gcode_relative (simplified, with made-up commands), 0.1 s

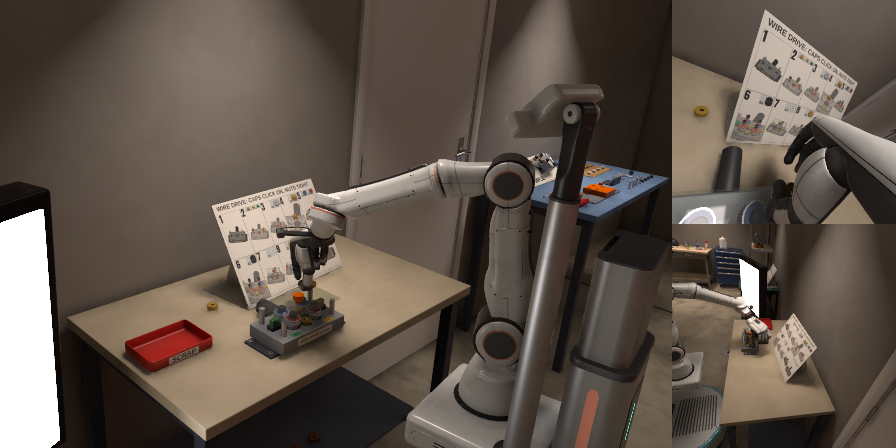R 593 70 89, 2 -2 -100, 81 -59 3, 17, tips 27 40 154, 24 94 157, 9 62 105, -14 58 94, -30 55 84. Base. Camera -326 1218 794, 55 -77 -34, -80 -60 6

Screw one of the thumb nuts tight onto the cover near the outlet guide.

G91 G1 X-9.6 Y-1.3 Z0.2 A-0.1 B-0.1 C3.8 S16.9
M100 (thumb) -1.7 -0.5 0.7
